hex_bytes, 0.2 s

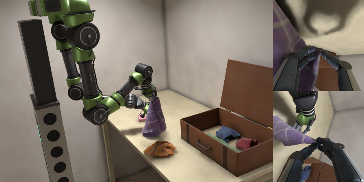R 54 543 1544, 28 59 76, 21 -81 55, 0, tips 0 -5 146, 12 3 147, -12 4 148. L 93 740 1604, 67 64 -37, 48 0 88, 13, tips 0 15 146, 12 -16 147, -12 -14 147. Base. Camera 815, -3 31 95, 100 9 0

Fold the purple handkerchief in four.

800800800800800800FFF800800800800800800800800800800800800800800800FBA8007D280080083180180082B801800800800
